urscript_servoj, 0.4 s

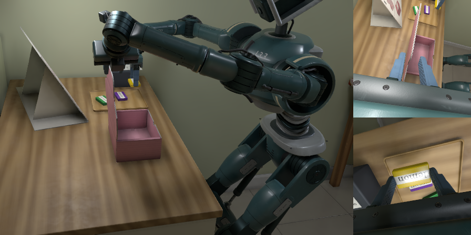R joints 89 71 -87 100 -90 92 -151, 444 -387 879, 0 0 -100, 0 100 0, 69. L joints 109 24 -92 43 -40 90 -63, 597 116 1107, -3 -71 -71, -100 0 4, 28. Torso joints 300. Base. Camera 728 1129 1464, -27 -86 -44, -96 27 7
servoj([1.5530, 1.2325, -1.5123, 1.7377, -1.5703, 1.6131, -2.6356]) # right
rq_move(95) # right
servoj([1.8976, 0.4269, -1.6070, 0.7519, -0.6948, 1.5719, -1.1064]) # left
rq_move(190) # left
set_torso([0.300])
set_base([0.000, 0.000, 0.0000])

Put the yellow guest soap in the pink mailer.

servoj([1.5595, 1.1701, -1.5010, 1.7555, -1.5654, 1.6310, -2.4375]) # right
rq_move(106) # right
servoj([1.8966, 0.4276, -1.6065, 0.7500, -0.6945, 1.5733, -1.1084]) # left
set_base([0.000, 0.000, -0.0002])
